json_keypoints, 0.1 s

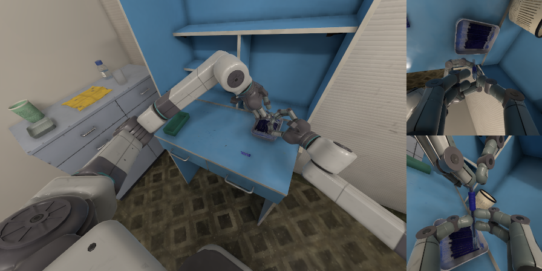R 715 88 121, 57 82 -10, 68 -40 61, 1, tips 0 -11 129, 12 8 130, -12 8 130. L 679 109 177, 47 -42 -77, 88 21 42, 13, tips 0 15 145, 12 -15 147, -12 -14 147. Camera 225 49 536, 50 45 -74, 52 -84 -15
{"right": {"points": [647.0, -10.1, 132.9, 707.9, 92.2, 114.3, 722.6, 83.5, 127.4], "thumb": [0.0, -10.8, 129.0], "index": [11.5, 7.7, 130.1], "middle": [-11.5, 7.8, 130.1]}, "left": {"points": [622.1, 159.1, 270.2, 693.5, 112.5, 184.1, 664.6, 105.4, 170.2], "thumb": [0.0, 15.4, 145.5], "index": [11.5, -14.8, 146.5], "middle": [-11.5, -14.3, 146.5]}}

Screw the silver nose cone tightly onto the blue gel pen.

{"right": {"points": [647.1, -10.0, 133.0, 708.5, 92.0, 114.9, 722.2, 83.9, 127.0], "thumb": [0.0, 4.1, 119.4], "index": [11.5, -5.6, 121.0], "middle": [-11.5, -6.3, 120.9]}, "left": {"points": [623.5, 159.8, 271.5, 693.9, 119.8, 181.4, 667.9, 100.2, 175.9], "thumb": [0.0, 15.8, 145.4], "index": [11.5, -14.7, 146.6], "middle": [-11.5, -14.4, 146.6]}}
